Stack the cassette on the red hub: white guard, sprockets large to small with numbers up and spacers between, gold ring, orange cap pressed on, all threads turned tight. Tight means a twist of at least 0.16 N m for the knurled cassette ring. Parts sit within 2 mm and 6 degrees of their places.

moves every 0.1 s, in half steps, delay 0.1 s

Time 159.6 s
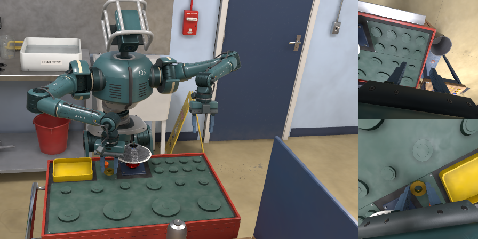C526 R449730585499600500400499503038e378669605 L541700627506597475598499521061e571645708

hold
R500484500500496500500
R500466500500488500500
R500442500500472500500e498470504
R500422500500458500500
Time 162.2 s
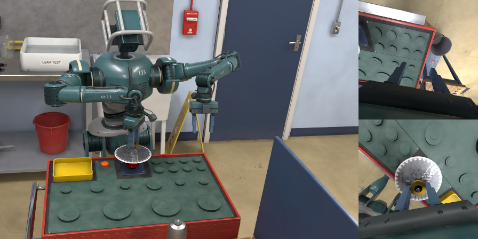C526 R470710606500600499471499404038e395660605 L541700627506597475598499521061e571645708

R500504500500506500500
R500504500500544500500
R500504500501588498500e499492502
R500504500501610498500
R500504500501612498500
R500504500503612499500e501488503
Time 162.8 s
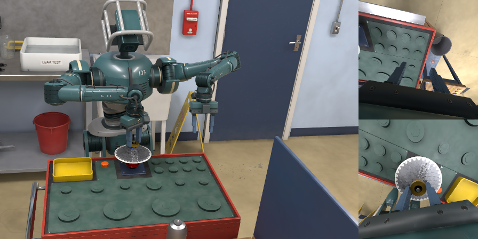C526 R470710606500600498421499439038e395658605 L541700628506597475598499521061e571645708

R500504500503616497500
R502504501502614496500
R502504501501612498500e497488503
R502504501501614498500
R502504501502616496500e500484504
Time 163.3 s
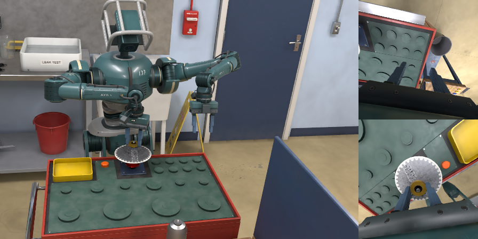C526 R470710606499600499407500536038e396655606 L541700627506597475598499521061e571645708

R502504501502614496500
R502504501502614496500
R502504501501612498500e496484505
R502504501501614498500
R502504501501616498500
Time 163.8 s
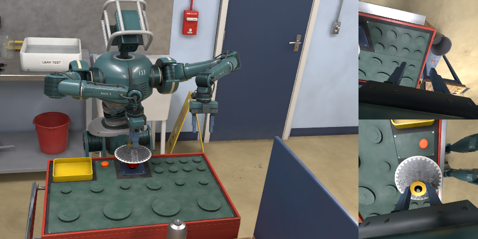C526 R470710606500600499482501598038e395651607 L541700628506597475598499521061e571645708

R502504501501616498500e504482506
R502504501501614498500
R502504501501614498500
R502504501501612498500e501482507
R502504501502614496500
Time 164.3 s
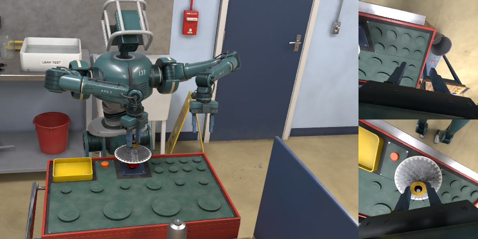C526 R470710606499600499576501566038e396646609 L541700627506597475598499521061e571645708

R502504501502614496500e501480509
R502504501502614496500
R502504501502614496500
R502504501502616496500e503476510
R502504501502612496500
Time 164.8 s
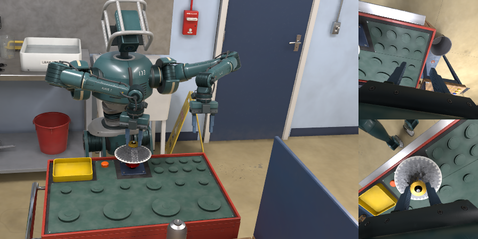C526 R470710606500600499595500469038e397640611 L541700627506597475598499521061e571645708

R502504501501612498500
R502504501501614498500e507474516
R502506501501606498500
R501506503501568498500
R501504503500528500500
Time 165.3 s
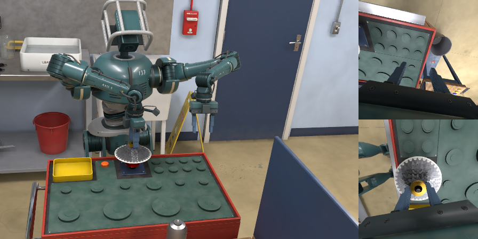C526 R470710606500600499528499404038e398635614 L541700628506597475598499521061e571645708

hold
hold
R501504503500498500512
hold
R500504500
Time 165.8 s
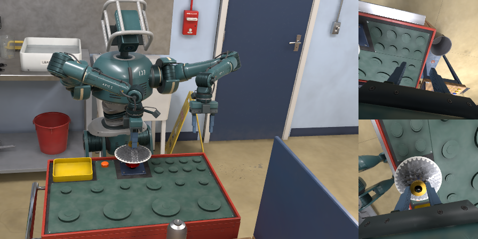C526 R470710606500600499523499403046e399635614 L541700627506597475598499521061e571645708

hold
R500500500500494500500
R500500500498456499500
R500500500498412499500e492520488
R498500499499390502500
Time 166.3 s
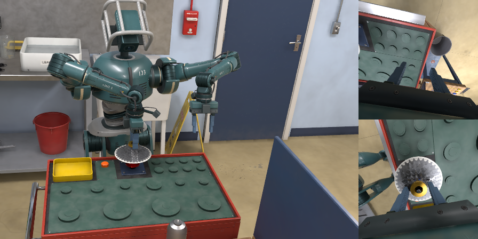C526 R470710606500600499544499410050e397637613 L541700627506597475598499521061e571645708

R500500500499388502500e496522488
R501500498499388502500
R500498500499388502500
R500500500499388502500e495520491
R500500500500388500500
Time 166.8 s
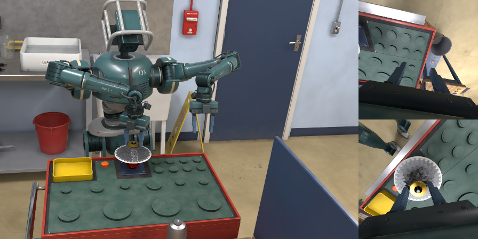C526 R470710606500600499600500491050e396643610 L541700627506597476598499521061e571645708

R500500500500388500500
R500500500499388502500e499518493
R501500498497388501500
R500500500499386502500
R500500500499388502500e496516494
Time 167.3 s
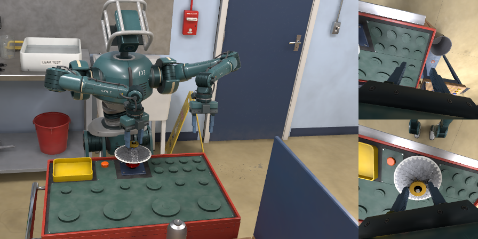C526 R470710606501600499559500580050e395649608 L541700628506597475598499521061e571645708

R500500500499388502500
R500500500497388501500
R500502500497386501500e500514496
R500500500499388502500
R500500500499388502500
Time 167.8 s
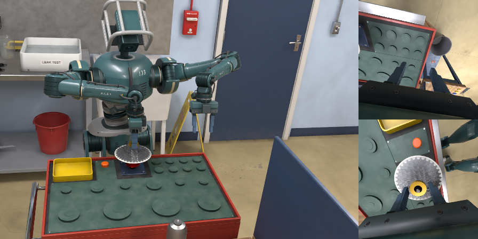C526 R470710606500600499462501593050e395653606 L541700627506597475598499521061e571645708

R500500500499386502500e500516496
R500500500499388502500
R500500500499388502500e499510497
R500500500498388499500
R500500500498386499500
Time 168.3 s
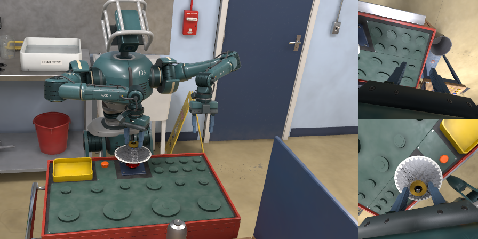C526 R470710606500600499401500515050e395657605 L541700627506597476598499521061e571645708

R500502500499388502500e501510498
R501500498499388502500
R500500500499388502500
R500500500497388501500e501508498
R500500500497396501500
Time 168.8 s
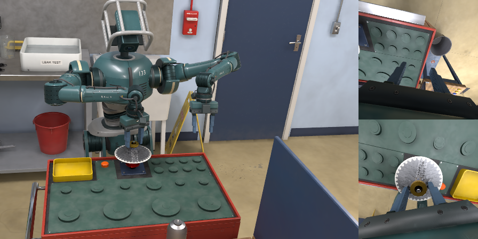C526 R470710606500600499436500423050e395660605 L541700627506597475598499521061e571645708

R500500500500432500500
hold
R500500500500496500500
R500500500500500500480
hold
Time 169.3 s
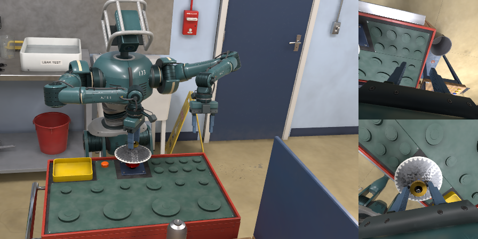C526 R470710606500600499471499404048e395661605 L541700627506597476598499521061e571645708

hold
R500500500
R500500500500508500500
R500500500500546500500
R500500500501588498500e499488502
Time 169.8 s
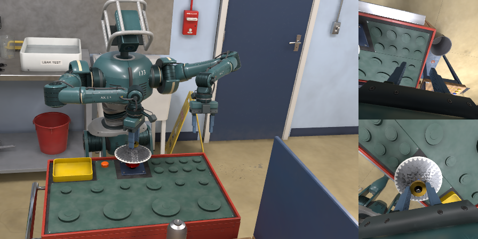C526 R470710606500600499466499406038e395661605 L541700627506597476598499521061e571645708

R500500500501608498500
R500500500501610498500
R500500500503612499500e497488503
R502500501502614496490
R502500501502612496500
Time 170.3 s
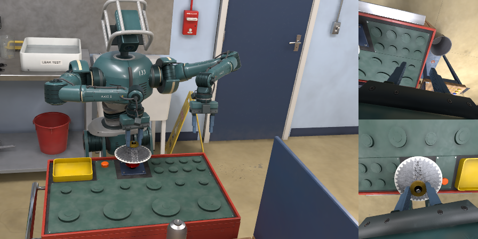C526 R470710606499600499403499477038e396657605 L541700627506597476598499521061e571645708

R502500501502612496500e497486503
R502500501502612496500
R502500501500612496500
R502500501500612496500e496484505
R502500501500612496500
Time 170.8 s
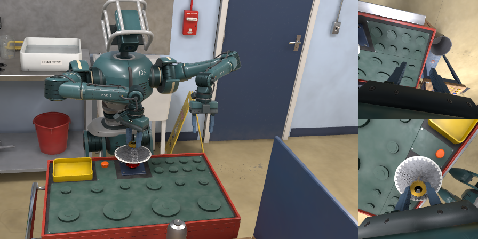C526 R470710606499600499429500571038e396654606 L541700627506597476598499521061e571645708

R502500501499614497500
R502500501499614497500e496484505
R502500501499612497500
R502500501501612498500e500482506
R502500501501614498500
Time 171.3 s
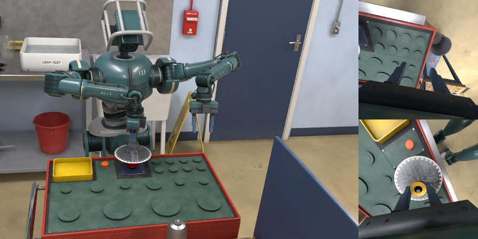C526 R470710606500600499525501597038e396649607 L541700627506597476598499521061e571645708

R502500501501612498500
R502500501501612498500e500480506
R502500501502612496500
R502500501500612496500e499478508
R502500501502612496500
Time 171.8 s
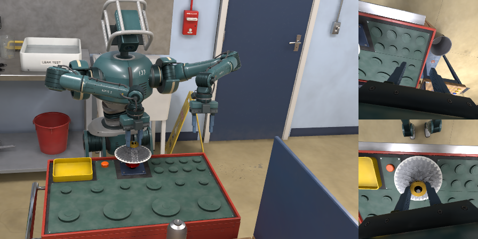C526 R470710606499600499596501529038e396644609 L541700627506597475598499521061e571645708

R502500501502612496500e503480510
R502502501502612496500
R502502501500612496500e502476512
R502502501499614497500
R502502501499612497500
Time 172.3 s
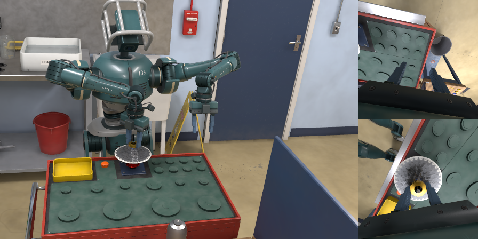C526 R470710606499600499574500433038e398638612 L541700627506597475598499521061e571645708

R502502501499606497500e503476514
R501502503499566497500
hold
hold
hold
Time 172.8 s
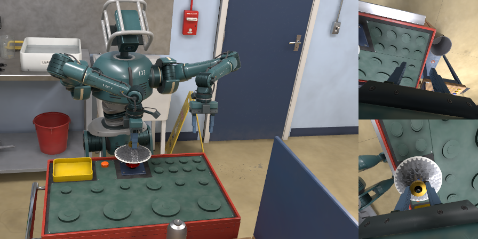C526 R470710606500600499523499403038e398635614 L541700627506597476598499521061e571645708

R501502503500500500512
hold
R500500500
hold
R499498497498492499500
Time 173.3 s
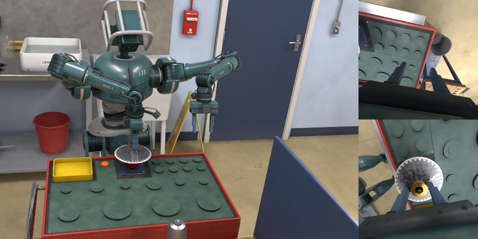C526 R471711606500600500522500403050e398635614 L541700628506597475598499521061e571645708

R501500498498454499500
R500500500500412500500
R498500499499392502500e492522488
R498500499499388502500
R500500500499386502500
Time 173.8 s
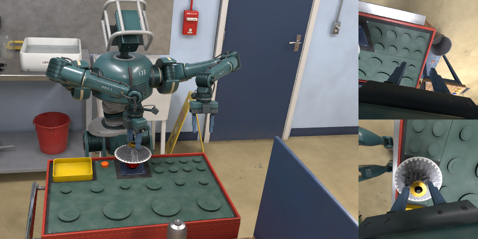C526 R470710606500600499576499435050e397640611 L541700627506597476598499521061e571645708

R500500500500388500500e496520490
R501500498500390500500
R500500500499388502500
R500500500497388501500e499520493
R500500500497388501500
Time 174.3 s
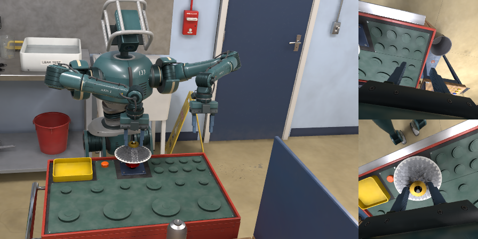C526 R470710606500600499595500531050e396646609 L541700627506597476598499521061e571645708

R500500500499388502500e498514495
R500502500499388502500
R500500500499386502500
R500500500499386502500e496518494
R500500500499388502500
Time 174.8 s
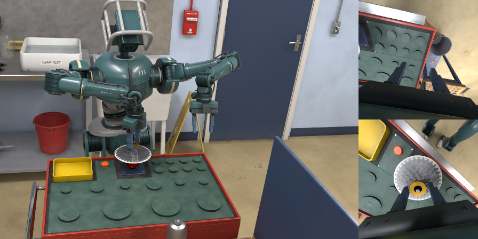C526 R470710606500600499522501597050e395651607 L541700627506597475598499521061e571645708

R500500500499388502500
R500500500499390502500e497512497
R500500500498388499500
R500500500497388501500
R500500500499386502500e502512496
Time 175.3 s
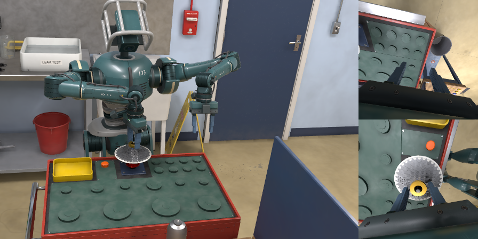C526 R470710606501600499428501569050e395655606 L541700627506597476598499521061e571645708

R500500500499388502500
R500500500499390502500
R500502500499388502500e501510498
R501500498498388499500
R500500500498388499500
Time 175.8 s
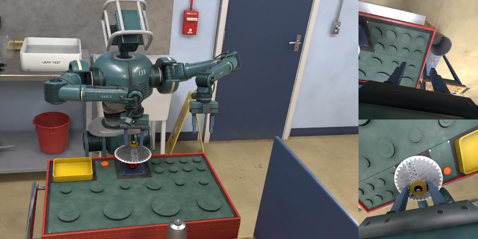C526 R470711606500600499403500475050e395658605 L541700627506597476598499521061e571645708

R500500500499386502500e501510498
R500500500499388502500
R500500500499394502500
R500500500499432502500
hold
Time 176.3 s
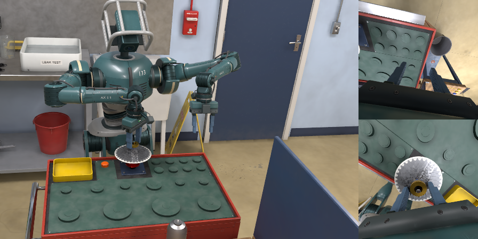C526 R470711606500600499467499406050e396661604 L541700627506597475598499521061e571645708

hold
R500500500501500498480
hold
R500500500500500500500
hold
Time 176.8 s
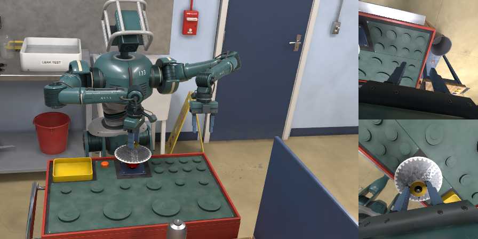C526 R470710606501600499471500404038e395661604 L541700627506597475598499521061e571645708

R500500500500508500500
R500500500500546500500e499488502
R500500500500588500500
R500500500501608498500
R500500500501610498500e501488503
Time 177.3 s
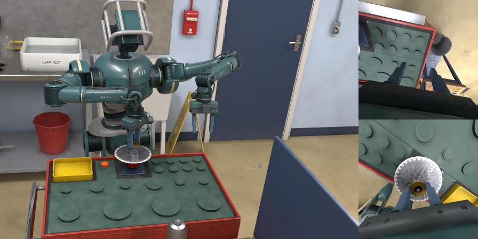C526 R470710606500600499434499425038e395660605 L541700627506597475598499521061e571645708

R500500500501612498500
R500500500501612498500
R502500501502612496500e497486503
R501500503502612496500
R502500501502614496500
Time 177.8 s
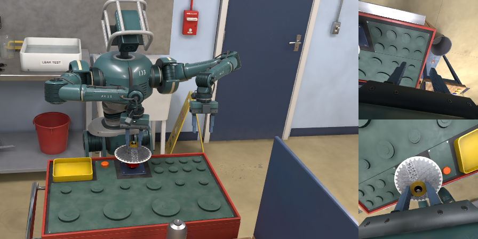C526 R470711606499600499401499517038e396656606 L541700627506597475598499521061e571645708

R502500501502614496500e497488503
R502500501500614496500
R502500501499612497500
R502500501499612497500e498484506
R502502501500614496500
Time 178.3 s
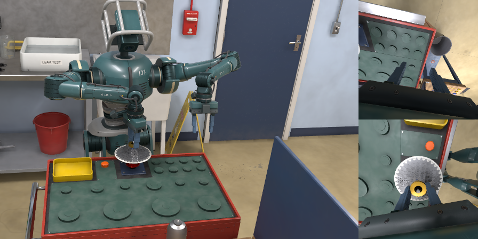C526 R470711606499600499463500593038e396653606 L541700627506597476598499521061e571645708

R502502501499614497500e498482506
R502502501501614498500
R502502501501614498500e500480506
R502502501501610498500
R502502501501612498500
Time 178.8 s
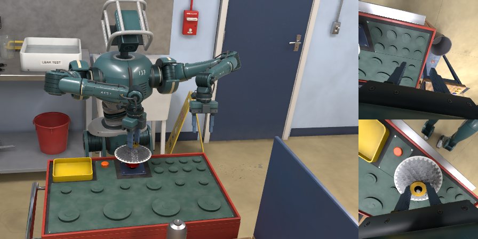C526 R470711606500600499562501579038e396648608 L541700627506597475598499521061e571645708

R502502501501612498500e501482507
R502502501502612496500
R502502501502614496500e499478508
R502502501502614496500
R502502501500614496500
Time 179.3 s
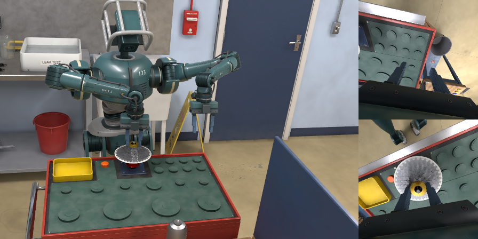C526 R470711606499600499599501489038e397643610 L541700627506597475598499521061e571644708

R502502501500612496500e500478511
R502502501500612496500
R502502501501612498500
R500502500501604498500e505476513
R500502500499566497500
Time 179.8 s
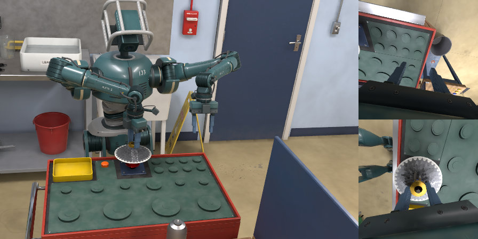C526 R470711606500600499542500409038e398637613 L541700627506597476598499521061e571645708

R499502502499526497500
hold
R499502502500500500500
hold
hold
